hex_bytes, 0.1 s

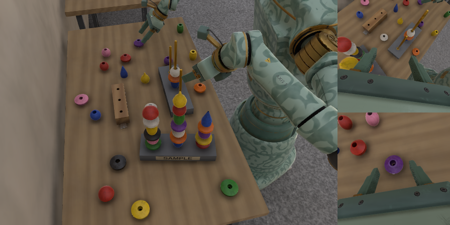R -127 770 1090, -63 77 -14, -21 0 98, 68. L 79 529 575, -43 76 49, 75 0 66, 74. Base. Camera 826, 0 78 62, 100 0 0

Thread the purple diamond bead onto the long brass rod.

8008008008008008006106E17C47A57EA804817538800800800
